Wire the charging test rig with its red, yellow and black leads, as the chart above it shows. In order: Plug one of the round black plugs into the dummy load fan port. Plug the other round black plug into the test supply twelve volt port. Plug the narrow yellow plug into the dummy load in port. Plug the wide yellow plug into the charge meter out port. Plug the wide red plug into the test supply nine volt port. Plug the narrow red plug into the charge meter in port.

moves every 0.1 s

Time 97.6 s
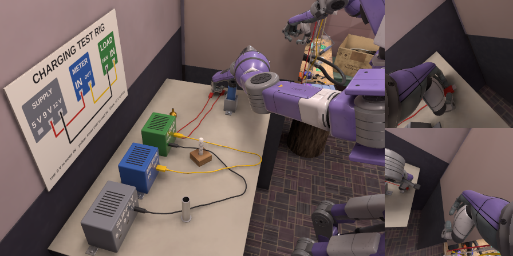C539 R598633543500600500431500572009t518530606i518564608m506543574r490540566e690596527 L531682529500600500589500454006t517469606i518440607m506457574r490460566e551623442

Lt501495497i501505497m500500497r500500497
Lm500500497
Lt500494498i501506498m500500497r500500497
Lm500500497r500500497
Lm500500497
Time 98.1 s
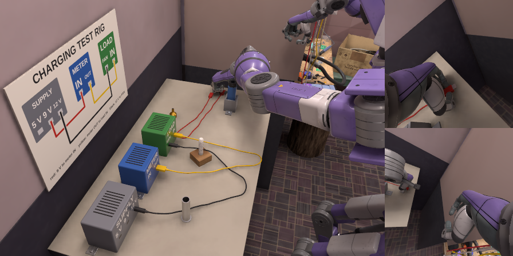C539 R598633543500600500431500572009t518530606i518564608m506543574r490540566e690596527 L532682529500600500589500454004t518468606i518440608m506456569r490460561e551623442

Li501507497m500500497r500500497
L501499500
L503496501m500500497r500499497
L506495502
L511496503m500500497r500499498
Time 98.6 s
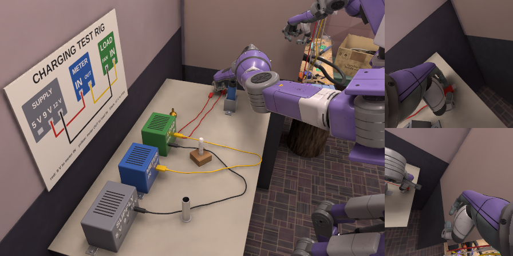C539 R598633543500600500431500572009t518530606i518564608m506543574r490540566e690596527 L533681529500600500589500454004t518468606i518440608m506456565r490459557e551623442

L514499504
L513502504
L509503502m500499499r500499499
L504503501
L502503501
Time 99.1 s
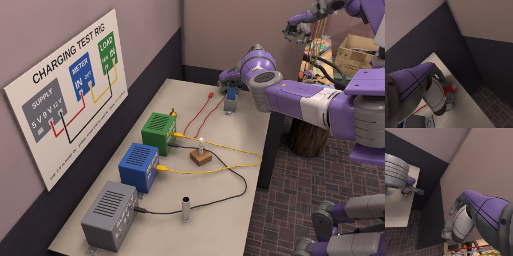C539 R598633543500600500431500572009t518530606i518564608m506543574r490540566e690596527 L538682531500600500589500454005t518468606i518440608m506455563r490458556e554623444

hold
hold
hold
Lt500498499i501504499
Lt500499500i500501500
Lt500501500i500499500
